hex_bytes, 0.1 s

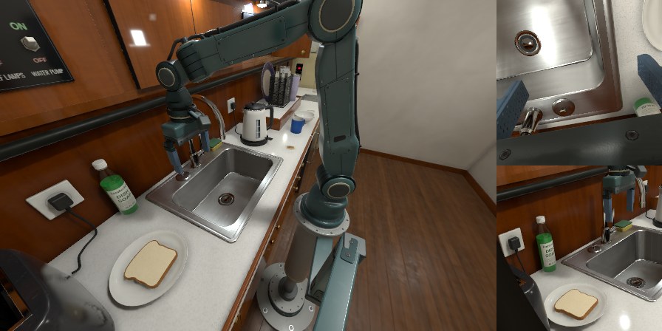R -163 283 406, 0 100 0, -45 0 -89, 110. Camera 695, 0 61 79, 100 0 0

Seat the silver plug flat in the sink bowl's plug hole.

7B87E084D80C7D981D5D1
